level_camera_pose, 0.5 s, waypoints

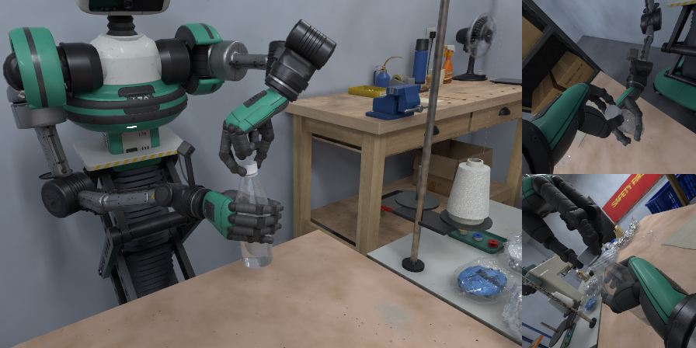R 16 306 645, 99 8 7, 8 -9 -99, 13, tips 16 35 121, 21 66 123, 4 61 122, -12 68 122, -28 93 108. L -28 222 638, 1 100 4, 98 -2 22, 18, tips 30 -31 123, 27 -67 126, 4 -60 123, -10 -43 56, -22 -41 51. Camera 474, -1 35 94, 100 3 0
R504577411599508507508491401013t500500500i500500500m500500500r500500500l500500500 L493556410501600504598498522018t500500500i500500500m500500500r500500500l500500500

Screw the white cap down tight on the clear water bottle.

R504577411599509510510493401000t503522492i499490498r500499500l499502499 L493556410501600505598498520021t500502500i500498500m500499500
